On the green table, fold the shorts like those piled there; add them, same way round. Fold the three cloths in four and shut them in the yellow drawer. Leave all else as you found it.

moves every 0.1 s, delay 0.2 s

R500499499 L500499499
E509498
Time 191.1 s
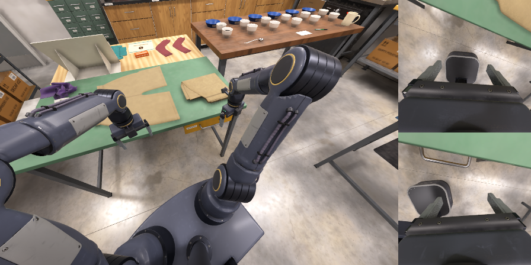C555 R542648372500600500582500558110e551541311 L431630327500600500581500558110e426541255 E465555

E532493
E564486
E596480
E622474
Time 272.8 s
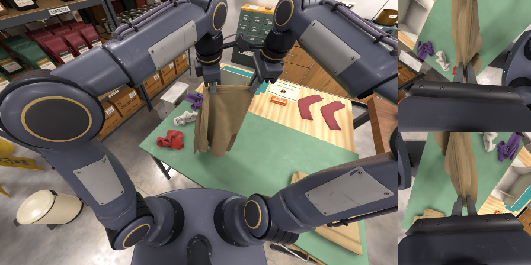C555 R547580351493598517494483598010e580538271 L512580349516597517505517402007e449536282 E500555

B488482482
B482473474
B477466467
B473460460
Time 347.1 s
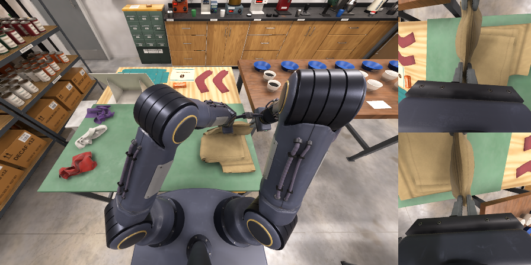C555 R572647364490591541492458590010e548540292 L540648361527587542507542410008e485548289 E500555

hold
hold
hold
hold
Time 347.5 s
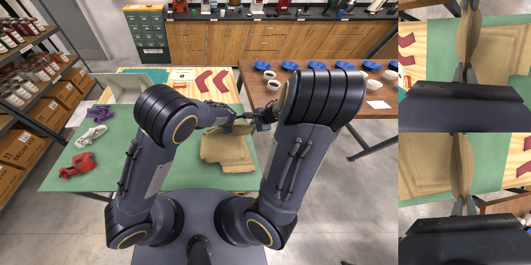C555 R572647364490591541492458590010e548540292 L540648361527587542507542410008e485548289 E500555

hold
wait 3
Le507501495
Le512502490
Le514502488
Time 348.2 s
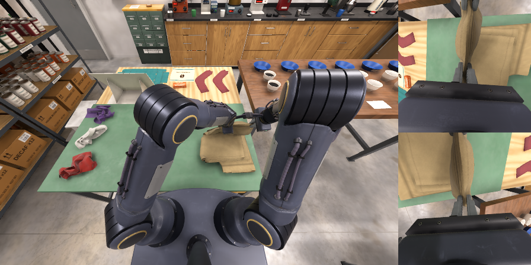C555 R572647364490591541492458590010e548540292 L540648361527587542507542410008e485548289 E500555

Le514503489
Le514503489
Le515504489
Le515505488
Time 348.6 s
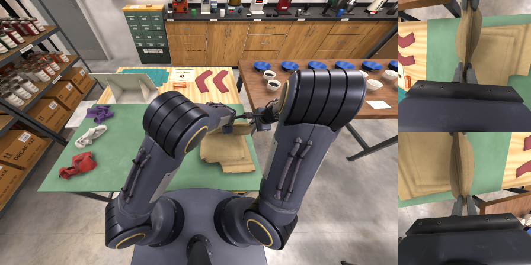C555 R572647364490591541492458590010e548540292 L540648361527587542507542410008e492549283 E500555

Le516507488
R498501497501500500500 L498501497501500500500e514506488
R497506493503500500500 L497505493503500501500e511504489
R496510490505500500500 L496509490505499501500
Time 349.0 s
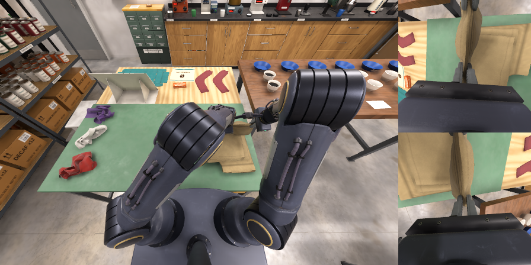C555 R572647364490591541492458590010e548540292 L540648361527586542507542410008e498551278 E500555

R496512488506500500500 L496511489506499501500
R496512488505500501500 L496512488505499501500
R495511488505500501500 L496512488505499501500
R496511489505500500500 L497511489505499501500
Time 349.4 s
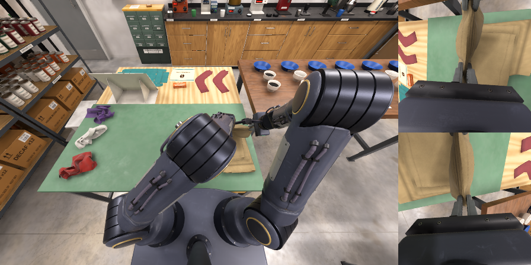C555 R571653360489587547493452587010e558539289 L538653357525584548507548413008e501552274 E500555

R497511489505500500500 L498510489504500501500
R498511489504499500500e520505501 L499510490504500501500
R499512489504499500500 L500512490504500501500
R499513489504500500500 L499513489505500501500
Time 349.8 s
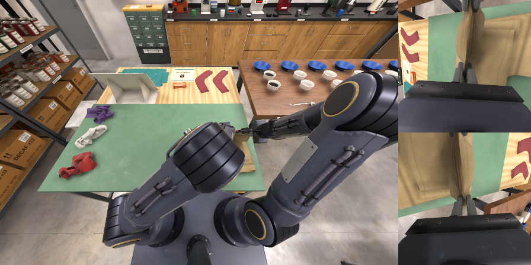C555 R570658356489584553494446584010e570540287 L538658353523581554507554416008e504554271 E500555

R500512490505500500500 L499513489505499501500
R501513489505500500500 L500513488504499501500
R501513489504500500500 L501513489504500501500
R500513489504500500500 L501513488505500500500
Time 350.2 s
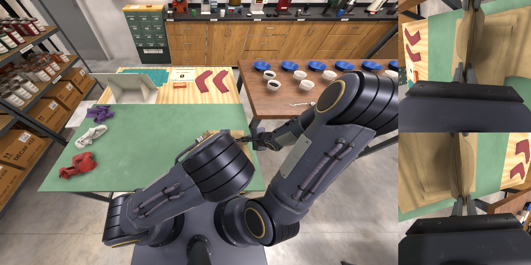C555 R570664351488580558493441580010e566543295 L538664348521578559507559420008e509558267 E500555

R501512489504500501500 L501513488505500500500
R502512489504500501500 L502513489504500501500
R503513489504500500500 L503513489503499501500
R504513489504500500500 L504512488503499501500
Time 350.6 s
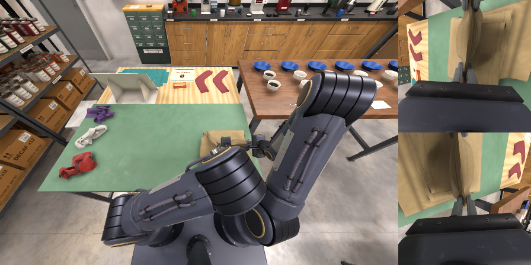C555 R571670346488577563494436577010e565549304 L539670344521574564506564424008e515563263 E500555

R504512488504500500500 L504512488504500500500
R504512488503500500500 L504512489504500500500
R504513489503500500500 L504513489503499501500
R504511490503500501500 L504511490503499501500
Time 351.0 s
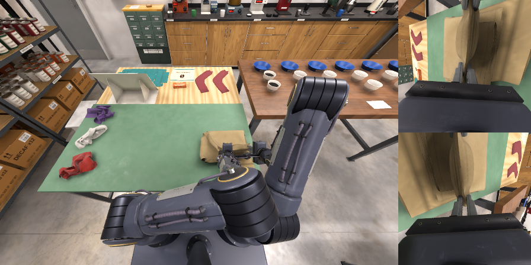C555 R573675342488573567494432573010e567556311 L541675340520571567506568427008e519568258 E500555

R502507492 L502506493503500500500
R499501497501500500500 L500501497
R498499499
R499499499
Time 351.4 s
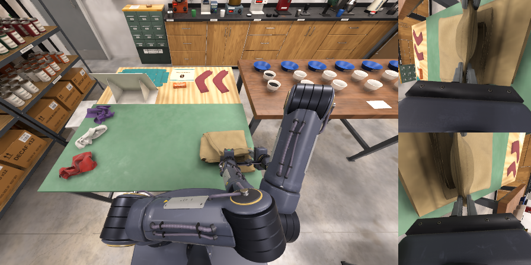C555 R575680339487571570495429571010e571564317 L542680336518568571506571430008e523576250 E500555

hold
R500500498499500500500 L500499498499500500500
R500501496498500499500 L500501496498500500500
R499503494497500499500 L499502494497500500500
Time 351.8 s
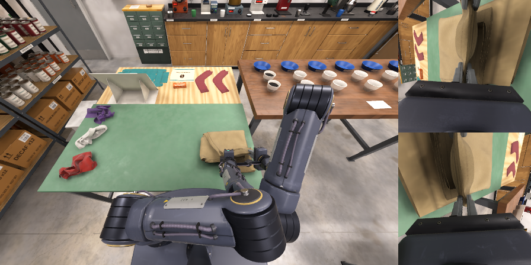C555 R575680339487570570494429570010e571564317 L542681336519568571506571430008e524576250 E500555

R499503493496500500500 L499503493496500500500
R500503493496500500500 L499503493496500500500
R500503493496500499500 L500503493496500499500
R499503494497499499500 L499502494497500499500
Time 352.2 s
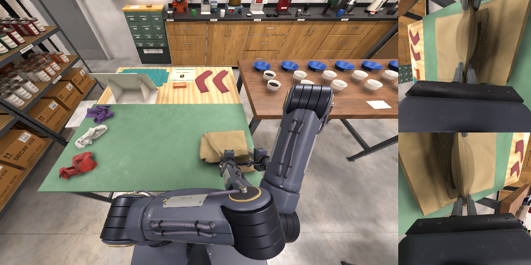C555 R575682336488574566494433574010e571563317 L543682334518572567506567426008e523574252 E500555

hold
R499500499499500500500
hold
hold
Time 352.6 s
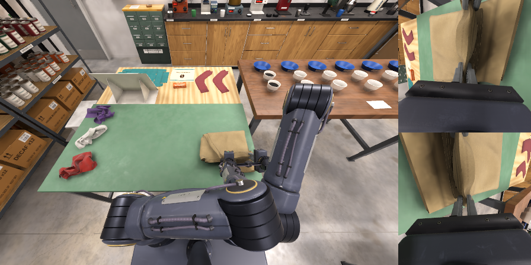C555 R575683335488576563493436576010e570563317 L543683332519574564506564424008e522573254 E500555

hold
R499498499501500500510 L499499499500500500510
R498498499500500500527 L499499499499500500529
R498498499497500500500 L500499499496500500500
R499498499493500499537 L499499499493500499540
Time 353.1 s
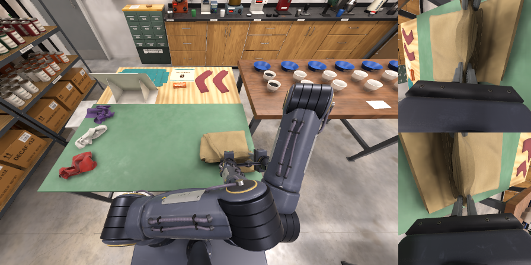C555 R575683335488576563494436576010e570563316 L543683332519575564506564423008e522573254 E500555

R499498500489500499500 L499498500490500499530
R499497500487500499521 L499497501487500499529
R499497500486500499500 L499497500486500499500
R499497500486500499507 L499497500486500499507
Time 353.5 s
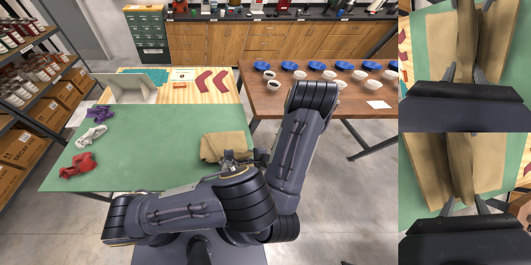C555 R575683335488582555494444582050e568558313 L543683332519580556507556417048e519568261 E500555

R500497500487499498500 L500497501487500499500
R500498501488499498508e509492487 L499497502488500499508
R500498502489500499500e499496495 L499497502489500499500
R500498502490501499500 L499497502490500499500e491498516
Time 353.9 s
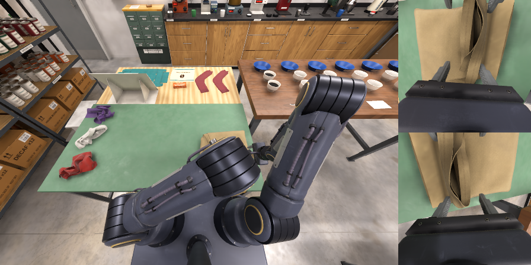C555 R575681335490593535492464593076e570550303 L543682333521591536507536407076e510562275 E500555

R500498501490501499508e469502512 L498498501491500499508
R498498500489500499500 L499498501489500499500
R499498500487500499500 L499497502488500499500
R500498499491500499500 L499497501492500499500
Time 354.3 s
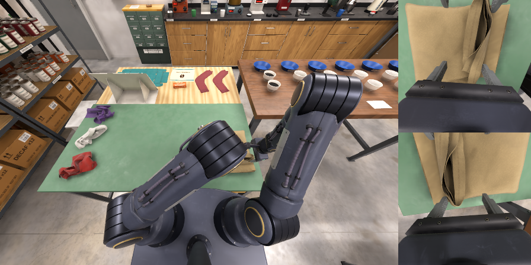C555 R575681337491597523492477597085e562550305 L543681334522595524508523403085e507561281 E500555

R500498499496500499500 L499499500497500499500
L500499498
hold
hold
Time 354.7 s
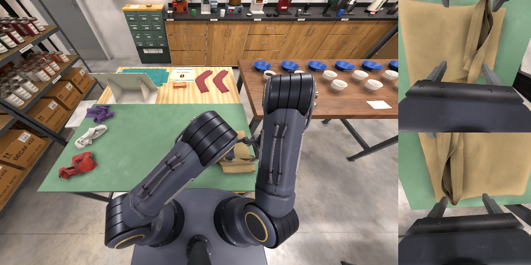C555 R575680337492599510491490599085e549553310 L543680335523597512508510401085e504561286 E500555

hold
hold
hold
hold
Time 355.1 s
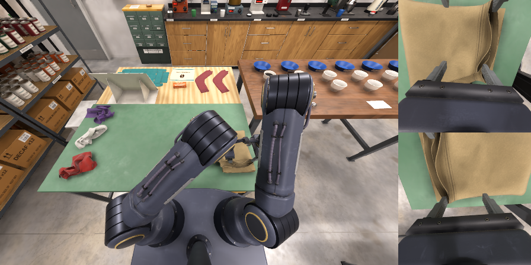C555 R575680337492599510492489599085e549553310 L543680334523597512508510401085e504561286 E500555

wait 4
R498495500499500501500 L499494500499500500500
R497490501498501502500 L499489501498500500500e499497497
R496487501498500502500 L498487501498499499500e498496497
R496488501498500502472 L497489501497499499472
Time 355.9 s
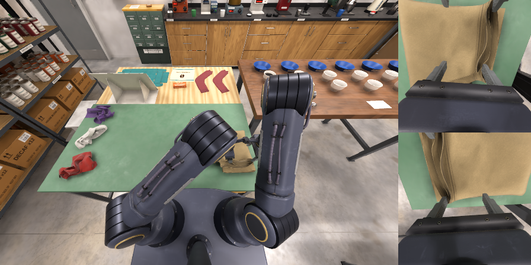C555 R575679337491599509492490599085e547552310 L543679335523597511508509401085e504560286 E500555

R494495503497500502500 L495495503497500500500
R491502505495500501460 L492501505496500500460
R490505505495500501460 L491505506495500500460
R490505505496500502460 L491506506496500499461
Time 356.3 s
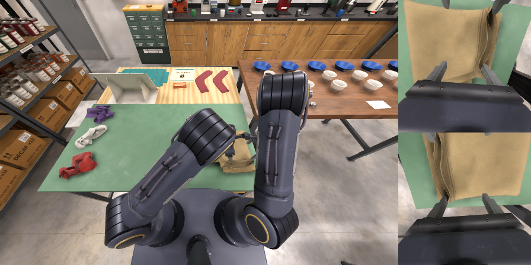C555 R573675339488599506492493599085e545552310 L542675336524597508509506401081e503559287 E500555

R493508502498500502467 L494509502498500499500
R497512498499500500480 L497512498499500500488
R500513497 L499513497
R500513498500500500491 L500513498
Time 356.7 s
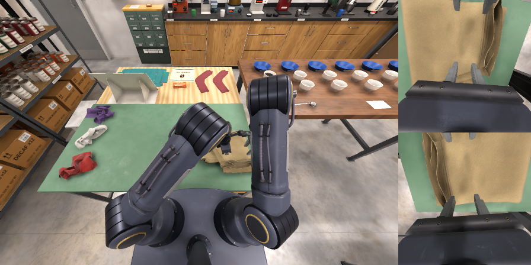C555 R570679341486599500492499600045e542557313 L539678338524597502509500400028e501561292 E500555

R499513498 L500513498
R499512498 L499512498
R499507498 L499507498
hold
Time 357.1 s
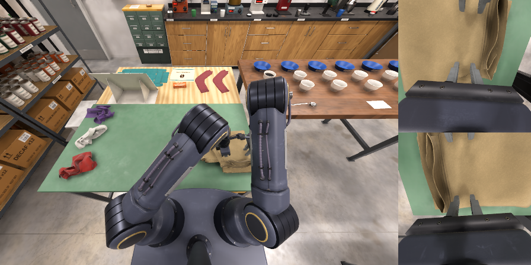C555 R570685340486599499492500600025e543560317 L539685337524597502509499400026e502565295 E500555

hold
hold
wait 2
B495500500
B483499500
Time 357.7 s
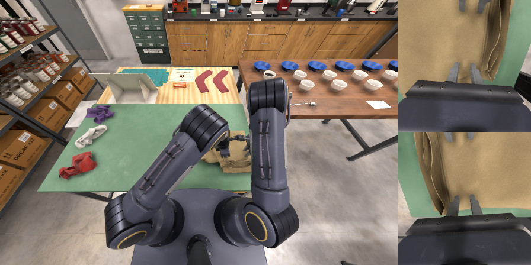C555 R570687340486599499492500600025e544562318 L539687337524597502509500400026e502566296 E500555

B468498500
L500497496501500500497 B459497500
B458497500
L499500500 B468498500
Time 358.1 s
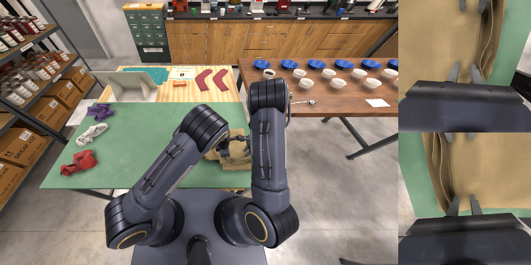C555 R570687339486599499492500600025e544561316 L539687336524597501509499400026e502566294 E500555

B486500500
hold
hold
hold
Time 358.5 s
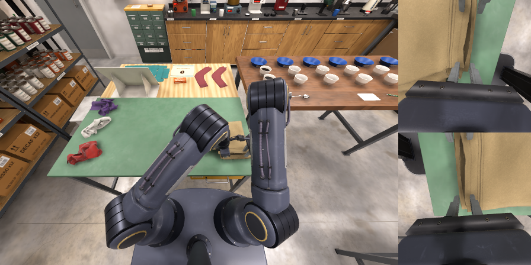C555 R569686341486599500492499600025e543562320 L539686338524597502509500400023e502566298 E500555

hold
R499498497
hold
hold
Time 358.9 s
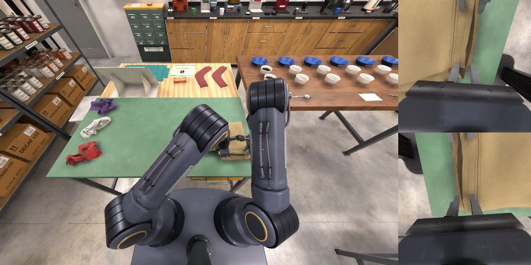C555 R570687340486599499492500600025e544561318 L539687337524597502509500400023e502566296 E500555

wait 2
L498499499
R500498500 L496498499
L494497500
R500498501 L494497500
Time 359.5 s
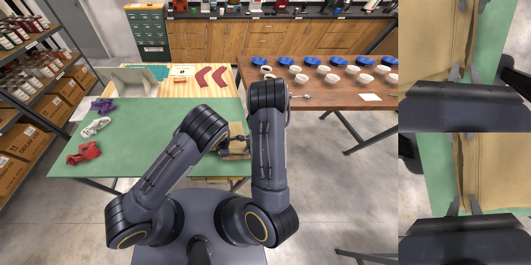C555 R570687340486599499492500600025e544561318 L539687337524597502509500400023e502566296 E500555

R501498501 L494497500
R501498500 L494497499
R501498500 L494497499
R500497501 L494498500
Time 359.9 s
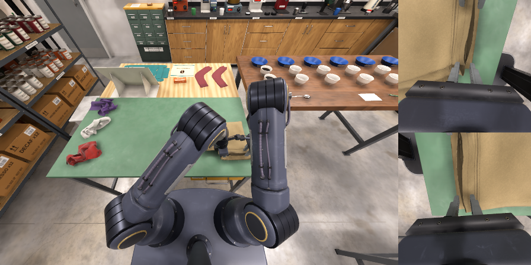C555 R570686340486599499492500600025e544561318 L536686337524597502509500400023e500565296 E500555

R500497501 L494498500
R500498500 L494497499
R501499500 L494498499
R501501501 L495501501
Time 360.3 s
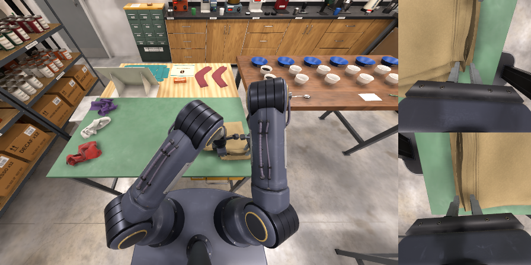C555 R571685341486599499492500600025e544561318 L534685338524597502509500400023e498563297 E500555

R501503501 L496504501
R501503501 L497504501
R501503501 L497504500
R500503500 L498504500
